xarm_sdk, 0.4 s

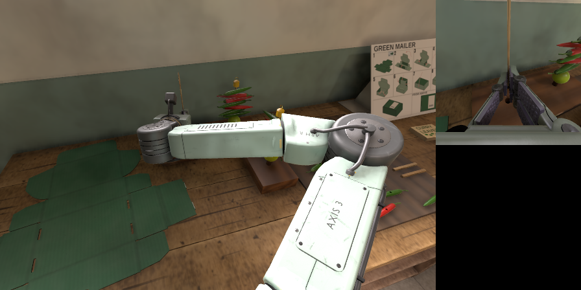R 783 201 996, 94 7 -34, 8 -100 1, 2. Base. Camera 240 12 1357, 75 11 -65, 15 -99 0
arm.set_servo_cartesian([782.6, 201.2, 995.6, 178.8, -70.1, 5.7])
arm.set_gripper_position(12)
base.move(0.0, 0.0, 0.0)

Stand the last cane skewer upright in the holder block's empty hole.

arm.set_servo_cartesian([782.9, 201.2, 970.1, 178.9, -69.9, 5.6])
arm.set_gripper_position(1)
base.move(0.0, -0.1, 0.0)
